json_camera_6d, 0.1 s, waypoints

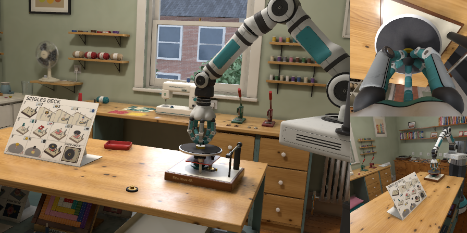R 108 99 1636, -5 98 18, 50 18 -85, 23, tips 0 -19 146, 18 -6 146, 11 16 145, -13 16 145, -18 -6 146. Base. Camera 538, 5 -98 -17
{"arm": {"position": [0.108, 0.099, 1.636], "rotation": [0.866, -0.045, 0.498, 0.497, 0.178, -0.849], "gripper": 0.023, "thumb": [0.000, -0.019, 0.146], "index": [0.018, -0.006, 0.146], "middle": [0.011, 0.016, 0.145], "ring": [-0.013, 0.016, 0.145], "little": [-0.018, -0.006, 0.146]}, "base": [0.000, 0.000, 0.000]}

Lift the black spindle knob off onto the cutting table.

{"arm": {"position": [0.108, 0.098, 1.636], "rotation": [0.868, -0.044, 0.495, 0.494, 0.178, -0.851], "gripper": 0.009, "thumb": [0.000, -0.013, 0.143], "index": [0.008, -0.002, 0.141], "middle": [0.006, 0.008, 0.141], "ring": [-0.006, 0.009, 0.141], "little": [-0.007, -0.003, 0.141]}, "base": [0.000, -0.001, 0.000]}
